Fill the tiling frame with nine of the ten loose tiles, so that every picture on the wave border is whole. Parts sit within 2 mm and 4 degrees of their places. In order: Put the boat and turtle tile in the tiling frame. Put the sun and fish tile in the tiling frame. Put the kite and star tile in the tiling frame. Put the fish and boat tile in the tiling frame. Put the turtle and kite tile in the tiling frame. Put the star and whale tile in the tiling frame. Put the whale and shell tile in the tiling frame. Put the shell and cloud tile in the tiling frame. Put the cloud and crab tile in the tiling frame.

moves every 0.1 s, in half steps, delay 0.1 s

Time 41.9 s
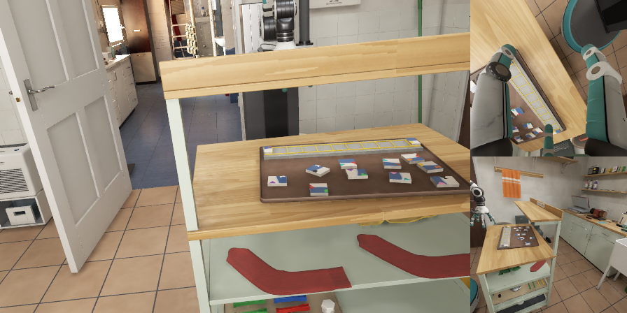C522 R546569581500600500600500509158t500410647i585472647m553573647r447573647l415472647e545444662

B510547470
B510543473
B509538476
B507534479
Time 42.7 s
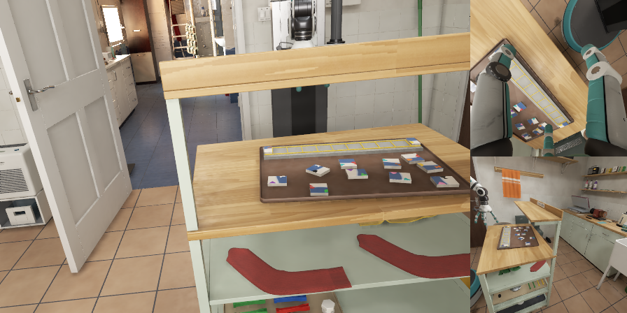C522 R560569577500600500600500495158t500410647i585472647m553573647r447573647l415472647e574444656

B501507495
hold
hold
hold
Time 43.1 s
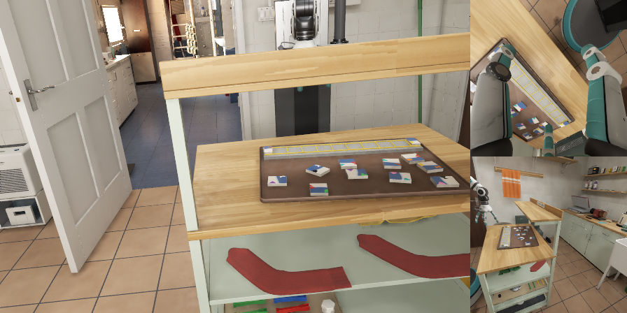C522 R561569577500600500600500494158t500410647i585472647m553573647r447573647l415472647e575444656

hold
hold
Ri503499499l497499499
Ri511497495l489497495
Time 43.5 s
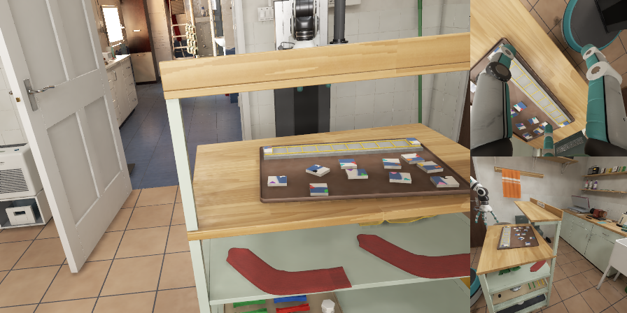C522 R561569576500600500600500494158t500410647i586472647m553573647r447573647l414472647e575444656

Ri514496493l487496493
Ri522493485l478493485
hold
Ri512496491l487496490
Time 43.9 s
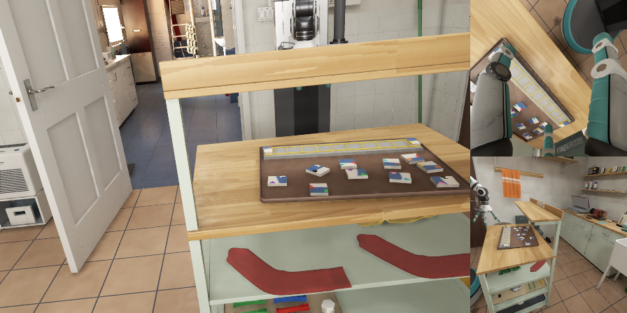C522 R561569576500600500600500494158t500410647i604466636m553573647r447573647l396466636e575444656

Ri506498495
Ri502499498
Rt500501500
R501504498500504500500t500504500m498497500r502497500
R504510493500512500500t500507500m496494500r504494500
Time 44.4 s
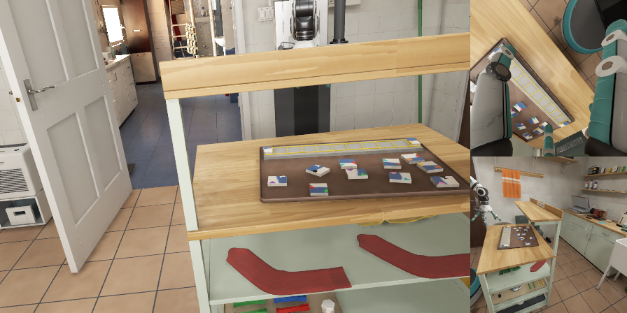C522 R561569576500600500600500494158t500410647i612464630m553573647r447573647l387464629e575444656

R512522484500526500500t500509500m494492500r506492500
R519536472500540500500t500504501m499498501r501498501
R525552461500554500500t500497500m500501500r500501500
R532562454498564499500t500499499m499499499r501499499
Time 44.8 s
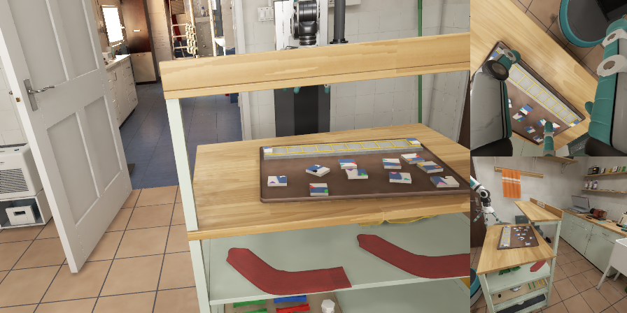C522 R563574572500600501597500475146t500419647i613463629m548566647r452566647l387464629e575446650

R535568451497568500500t500503499
R536568449499570502500t500505499m498497499r502497499
R534568448500572500500t500508501i499500501m496495501r504495501l501500501
R533566449498572499500t500499500i500500499m500499500r500499500l501500500
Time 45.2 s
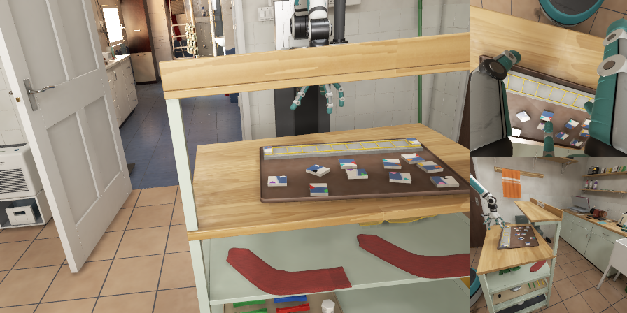C522 R572591560499600501568501426141t500421646i613463629m546564646r454564646l387464629e577459631

R533566449497570500500t500499500i500500499m501500500r499500500
R535566451497570500500i501500499l499500499
R532562454498564499500t500501500m500501500r500501500l498499498
R525552461498554499500
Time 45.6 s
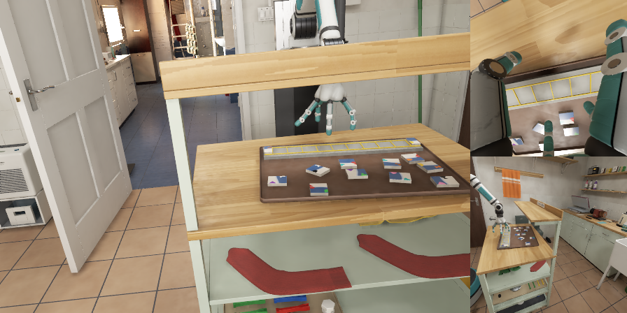C522 R578604549499600501527501404140t500422647i612463629m546563647r454563647l391465632e580469621

R518536473498540499500l496499496
R512520484497526500500
R504508493497512500500
R500502500500504500500
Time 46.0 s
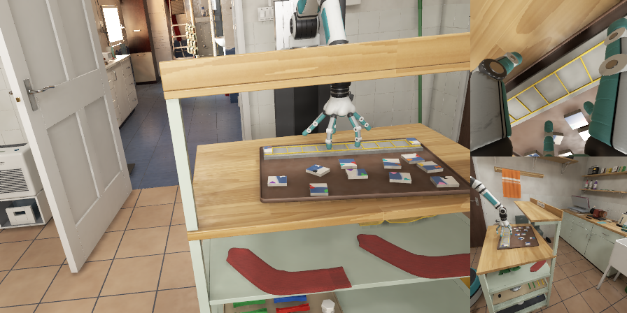C522 R583613542500600500494500400140t500422647i613463629m546563647r454563647l389464631e582478614

hold
hold
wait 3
R496496502
hold
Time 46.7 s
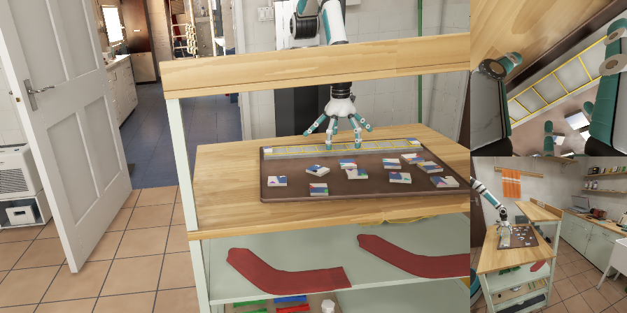C522 R583613542500600500494500400140t500422647i613463629m546563647r454563647l389464631e582478614

R497496503
hold
hold
R499506502498500499500
R502514501
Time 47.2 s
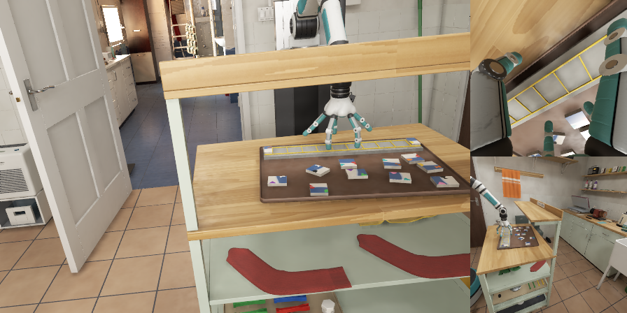C522 R583613542500600500494500400140t500422647i613463629m546563647r454563647l389464631e582478614

R500522503
R499524502
R499520502
R499514502
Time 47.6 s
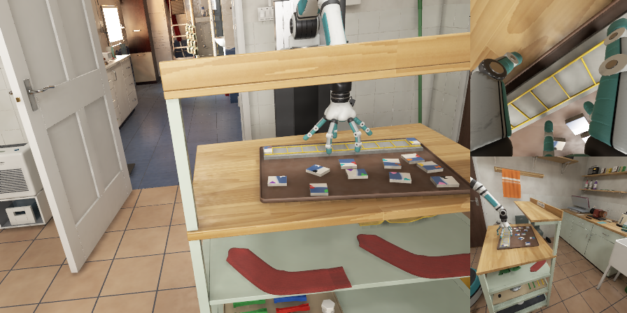C522 R583618542500600500494500400140t500422647i613463629m546563647r454563647l389464631e582481613

R499508502
hold
R498500506
R498498511
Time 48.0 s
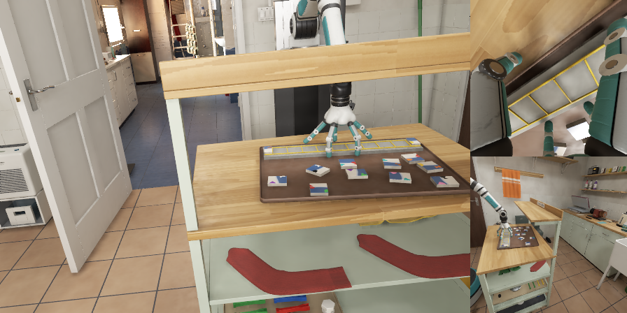C522 R583620542500600500494500400140t500422647i613463629m546563647r454563647l389464631e582482612

R499498520
R501498527
R502498538m500498500r500498500
R501498554
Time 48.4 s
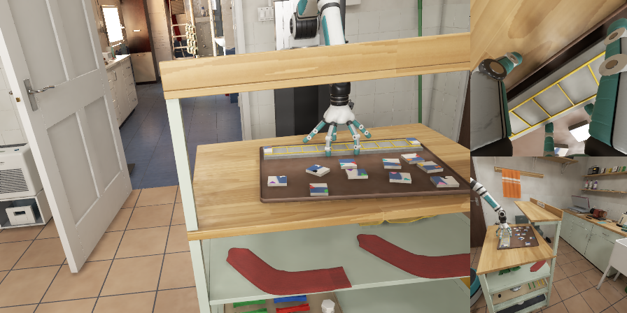C522 R583620545500600499494499400144t500422647i613463629m546567646r454567646l389464631e582480613

R502496565m500493501r500493501
R503496574m500491501r500492501
R504498585m498488502r502489502
R504498590m498486502r502487502
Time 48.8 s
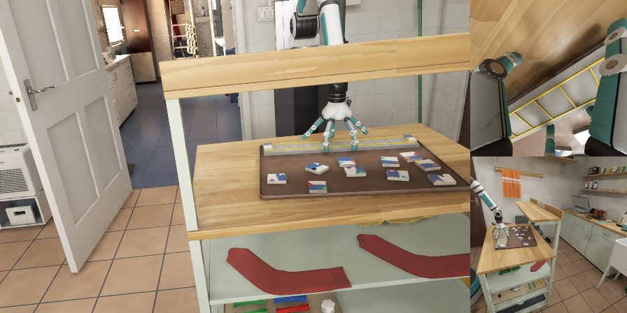C522 R584620556500600499493499400149t500422647i613463629m546571645r454571645l389464631e583474617

R504498590m498485503r502486503
R504498590m498484503r501485503
R503498589m498484503r501485502
R504498588m499484502
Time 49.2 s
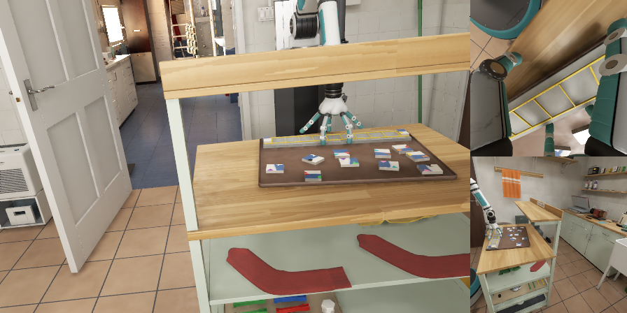C522 R585620573500600499493499400144t500422647i613463629m546567646r454566646l389464631e583467622

R503498582r501489501
R503498576m499487501
R502498565r501492501
R501498554r501493501
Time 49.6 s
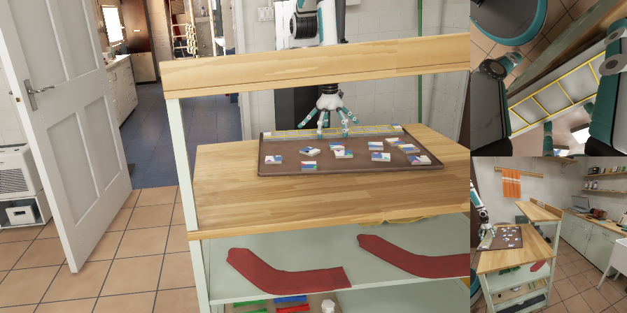C522 R586620590500600499493499400138t500422647i613463629m546562647r454560647l389464631e584462628

R500498537m498489501r501494501
R499498526r501495501
R498498511m498490502r501496501
R499498502
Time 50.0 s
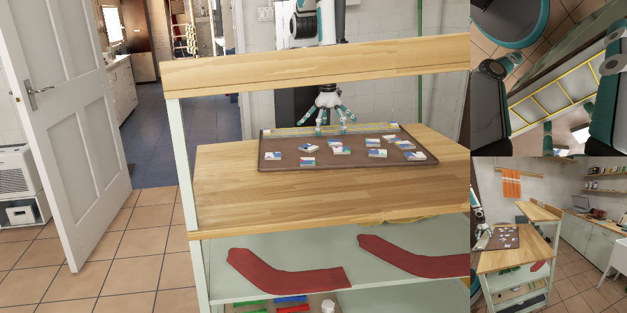C522 R586620595500600499493499400137t500422647i613463629m546561647r454560647l389464631e585461629

R498498490m498491501r501497500
R497500485m498493501r501499500
R498500487m498496500r500503499
Rm500503500r499505499
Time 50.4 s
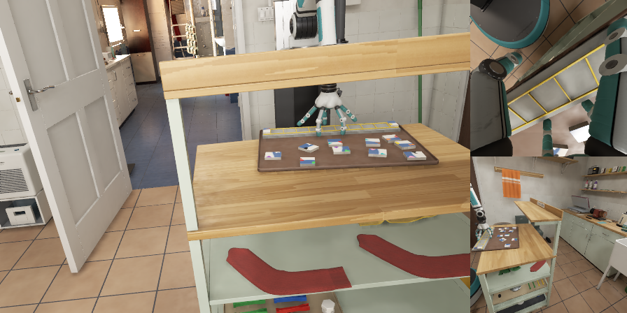C522 R586620593500600500493500400131t500422647i613463629m545554648r455557648l389464631e584462628

Rm501508499r499505499
Rm502508499
Rm501506499
hold
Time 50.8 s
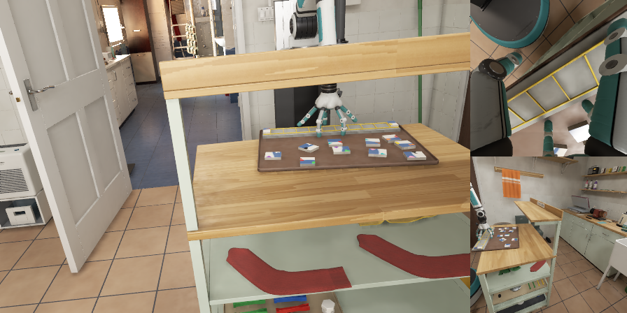C522 R586620592500600500493500400137t500422647i613463629m545560647r455562647l389464631e584462628

hold
hold
R499490502t500505500m498498500r502497500l498499498
R499482502t500509500m496495500r505494500
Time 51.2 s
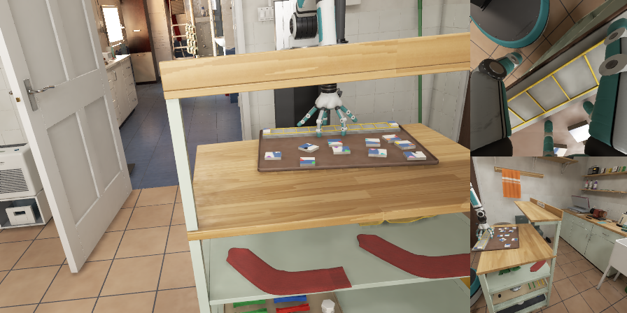C522 R586620592500600500494500400138t500423647i613463629m545562647r455562646l389464631e584462628

R499476502t500511500m495492500r506492500
R499472502t500509500m494491500r507491500
R494468492500506500500m494491500r507491500
R487468481500514500500t500504500m493491500r507491500
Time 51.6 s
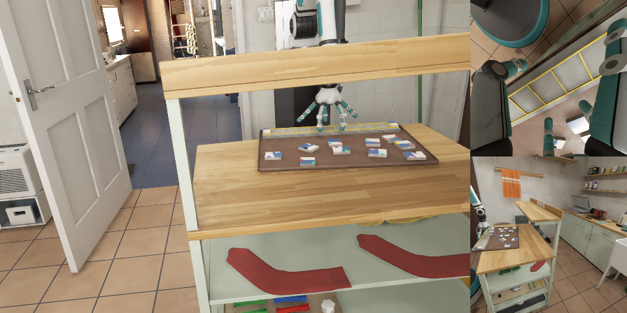C522 R586614591500600500492500400112t500436647i613463629m538552647r463551646l388464630e584458632

R479478461500528500500t500504500m493491500r507491500
R469488441500540500500t500506500m493491500r507491500
R460496424500552500500t500508500m493491500r507491500
R453498410500560500500t500508500m493490500r507491500
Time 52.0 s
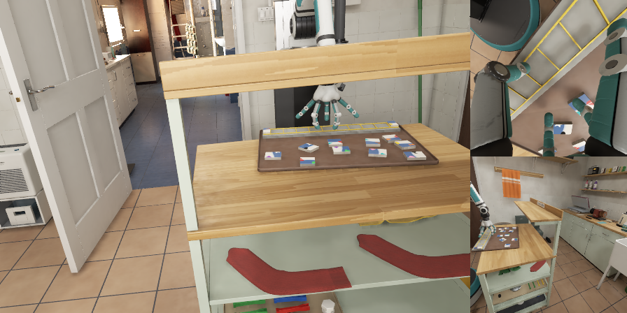C522 R581611581500600500469500405093t500441647i613463629m531543647r470542646l388464630e582458632

R450500405500564500500t500509500m494492500r503496500
R450498405500564500500t500509500m497496500r502496500
R452498406499564502500t500510500m498497500r502497500
R453498404497564500500t500503499i499500501m498497499l500500499
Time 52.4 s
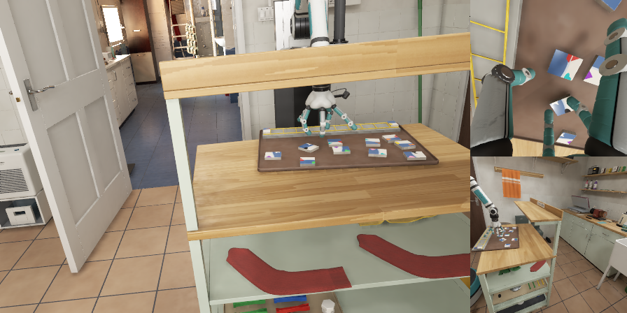C522 R570611560500600501428501430073t500452647i613463629m525535647r475535647l388464630e576466623

R453498404497564500500t500510497i496501504m493490497r507490497l502500501
R450498405499564502500t500503500i500500501m500499500r500499500l499500499
R450504405499564502500t500503500m499498500r501498500
R453508407497564500500t500499501m503504501r497504501l498499498
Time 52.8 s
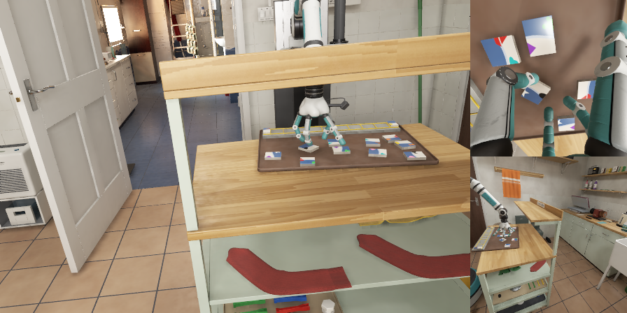C522 R560611539500600501404500472060t500460646i612464630m521530646r478530646l391465633e571478615

R460512418497556500500i501500499l496499496
R466514432500546500500
R477512454499532502500l496499496
R485508474497518500500i502499498l498499498
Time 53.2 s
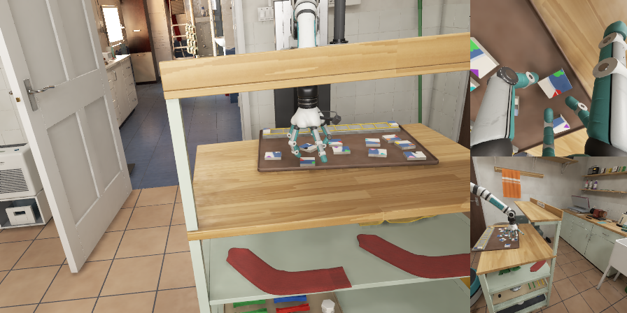C522 R551615521500600501401500514065t500459646i611464631m524532646r476533646l391465632e567498606

R493502489497508500500
hold
Rl496499496
hold
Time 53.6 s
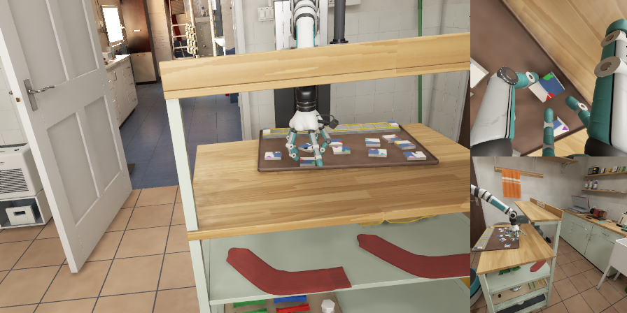C522 R550615519500600500402500517065t500459646i613463629m524532646r476533646l391465633e566500606

hold
R499508504
R498518506500502500500
R498522506
R497518503
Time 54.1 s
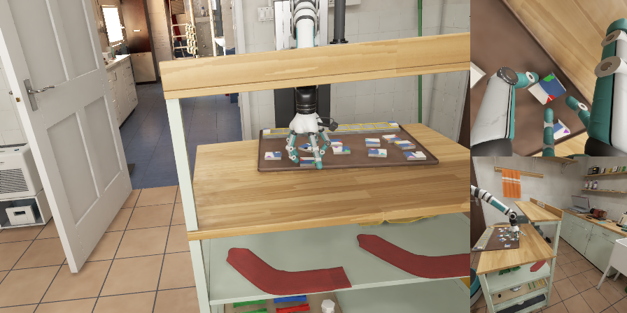C522 R550618520500600500402500518065t500459646i613463629m524532646r476533646l391465632e566501606

R499512502
R500506503
R500502503
hold
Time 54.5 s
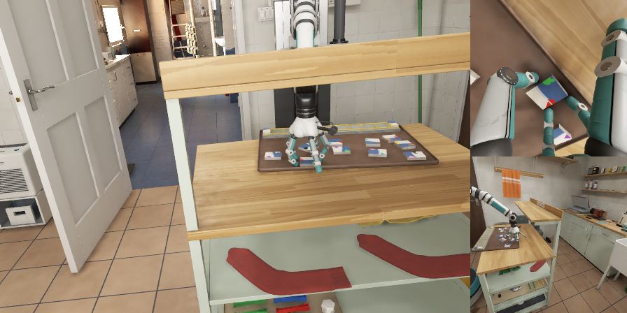C522 R550620520500600500402500518065t500459646i613463629m524532646r476533646l391465632e566503605

hold
R500502503t500500501m500501501
Rr500500501
hold
R497504503m501501500
hold
Rt500499500
Rt500502500m499498500r502499500
R500504503t500505500m497496500r503496500
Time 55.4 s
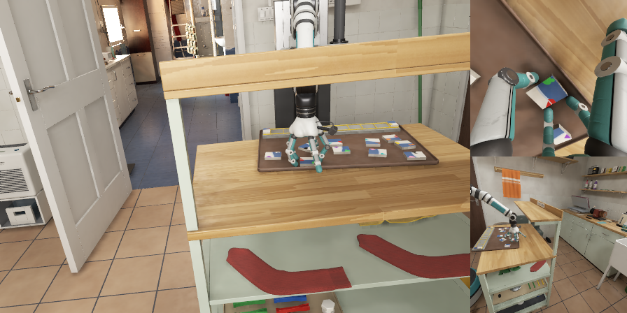C522 R550620520500600500402500518066t500459647i613463629m524533647r476533647l391465632e566503605

hold
Rt500506500m497496500r504495500
Rt500507499m497496500r504495499
Rt500506498m498497499
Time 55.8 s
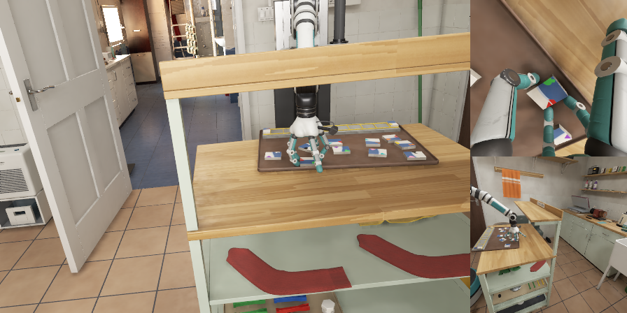C522 R551620520500600500402500518058t500462647i613463629m521529647r478530647l391465632e566503605

Rt500516494i497501502m493490496r507490496l499499499
Rt500524489i494502505m488484492r511484492l502500502
Ri492503507r512485492l505501504
Rt500519491i494502505m491486493r510486493l506502505
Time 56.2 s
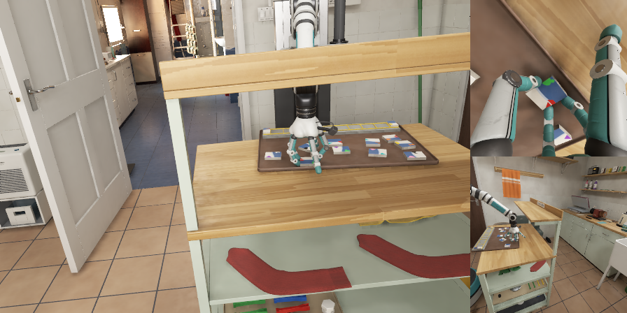C522 R550621520500600500402500518048t500468645i606465635m518526645r482526645l392465634e566503605

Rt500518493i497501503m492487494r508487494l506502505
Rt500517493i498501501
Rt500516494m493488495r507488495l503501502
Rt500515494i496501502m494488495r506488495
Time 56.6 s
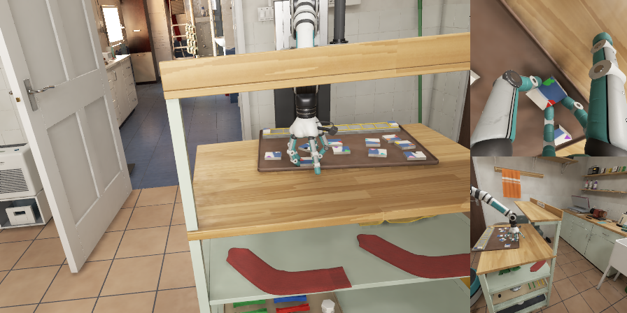C522 R550621520500600500402500518048t500468645i600468639m518526645r482526645l398467639e566503605

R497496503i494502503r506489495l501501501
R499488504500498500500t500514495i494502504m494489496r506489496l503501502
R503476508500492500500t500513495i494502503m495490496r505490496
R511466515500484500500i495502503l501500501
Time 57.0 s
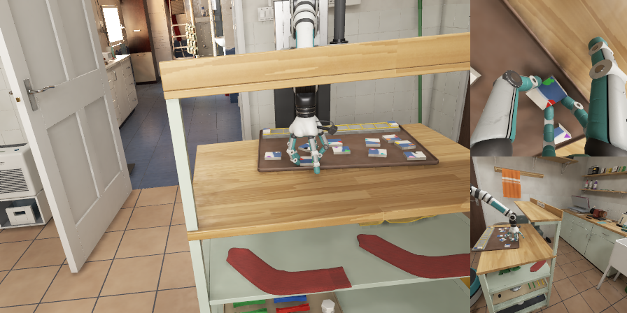C522 R550619520500600500401500517048t500467646i595469643m518526646r482526646l401468641e566503605

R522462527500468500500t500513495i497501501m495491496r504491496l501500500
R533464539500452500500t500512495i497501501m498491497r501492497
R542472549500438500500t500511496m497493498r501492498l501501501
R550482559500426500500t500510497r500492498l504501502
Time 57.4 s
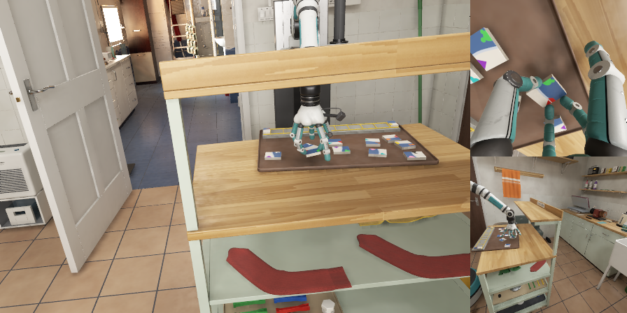C522 R556612527500600500401500488045t500468646i590471645m516525645r484525645l403468641e568492608

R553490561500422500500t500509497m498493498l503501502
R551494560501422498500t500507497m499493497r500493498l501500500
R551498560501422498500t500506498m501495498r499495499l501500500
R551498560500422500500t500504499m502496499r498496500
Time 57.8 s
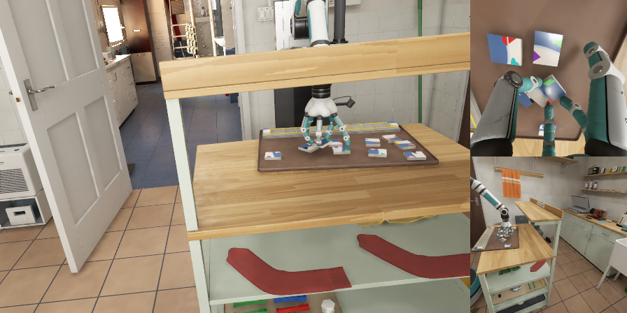C522 R569611541500600500429500429045t500468646i589471645m515526645r483525646l406469643e575477615

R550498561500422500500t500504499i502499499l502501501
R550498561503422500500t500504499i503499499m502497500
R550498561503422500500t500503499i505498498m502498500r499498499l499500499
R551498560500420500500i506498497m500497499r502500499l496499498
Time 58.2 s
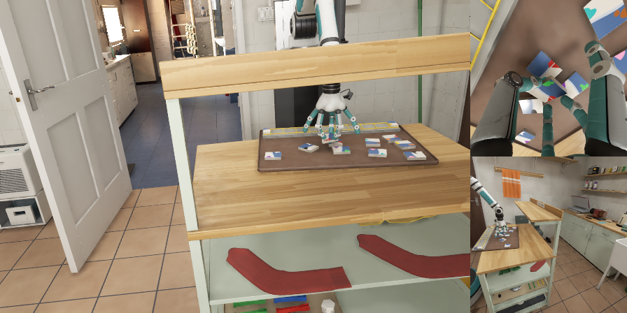C522 R581611554500600500481500402043t500470646i592470644m518524646r481522646l407470643e581470620

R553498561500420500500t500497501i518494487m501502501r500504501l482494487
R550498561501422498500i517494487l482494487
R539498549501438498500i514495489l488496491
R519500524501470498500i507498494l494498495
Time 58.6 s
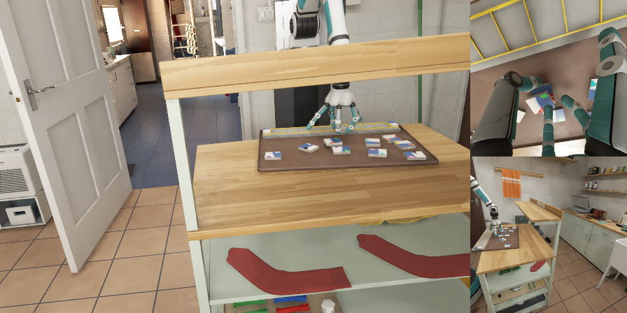C522 R591611565500600500532500405047t500468646i608465633m519525646r481525646l391464632e586466624

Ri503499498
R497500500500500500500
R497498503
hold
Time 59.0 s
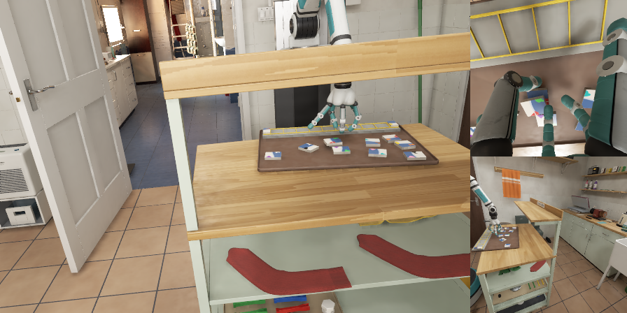C522 R592611567500600500539500408048t500468647i613463629m519526647r481526647l387463629e587465625

hold
R497498500500508500500m500501500
R494498498500516500500t500496500m502504500r498504500
R491500495500530500500t500492500m505507500r496506500
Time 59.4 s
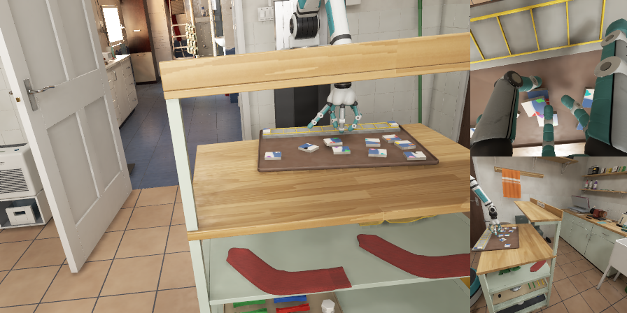C522 R592611567500600500535500406049t500467647i613463629m519526647r481526647l387463629e587465625

R488500492500546500500t500490500m506508500r494508500
R485500487498560499500t500492500m505507500r495507500
R482500484498570499500
R482500484500574500500
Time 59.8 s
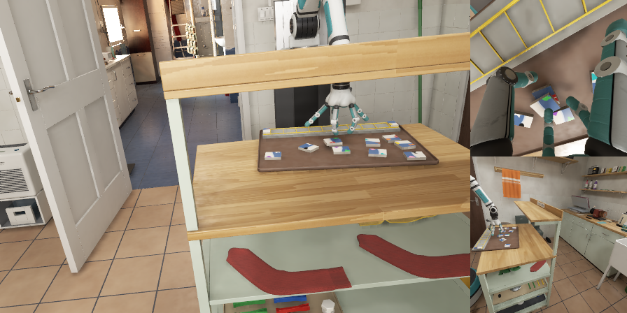C522 R589611563500600500491500400071t500456647i612463629m525535647r475535647l387463629e585466624

R483500486500574500500
R483500486500574500500
R483500486500576500500
R482498484498576499500
